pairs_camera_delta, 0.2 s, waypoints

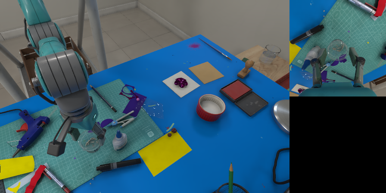R -156 115 490, -4 67 74, -98 -15 9, 63. Camera 510, 3 -65 -76

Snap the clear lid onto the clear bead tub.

position x=+2 y=+0 z=+3 rotation rx=-0.2 ry=-0.1 rz=-0.3 grip=-9
